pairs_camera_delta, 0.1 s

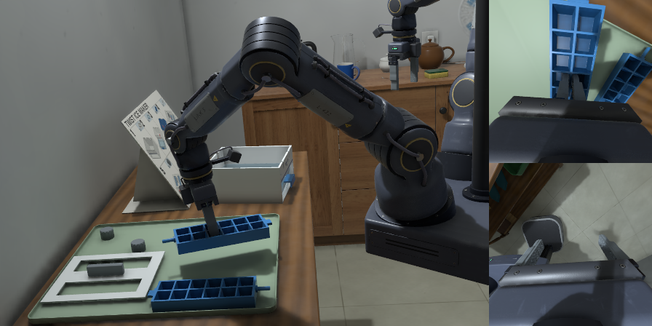R 472 -239 1717, 10 95 31, 66 -30 69, 110. L -69 143 1271, 23 92 33, 22 28 -93, 7. Base. Camera 612, -10 -94 -31

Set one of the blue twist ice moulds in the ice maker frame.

R: position x=+0 y=+0 z=+0 rotation rx=+0.0 ry=+0.0 rz=+0.1 | L: position x=+10 y=-38 z=+38 rotation rx=-1.5 ry=-15.5 rz=-5.6 grip=-7
